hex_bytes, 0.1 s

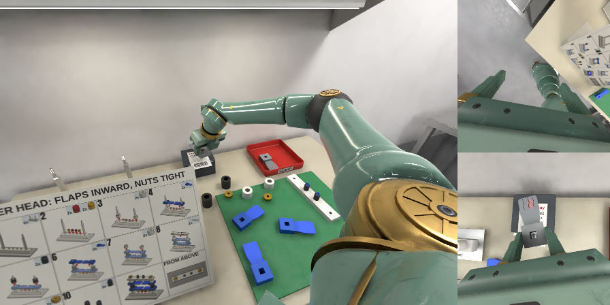R -94 430 622, -29 87 41, 82 1 57, 43. L -483 165 -67, 0 100 0, 66 0 75, 110. Base. Head -49 35. Camera 566, 0 58 81, 100 0 0

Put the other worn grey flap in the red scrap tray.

800800800800800800B248008008008008008000007C178B801800800
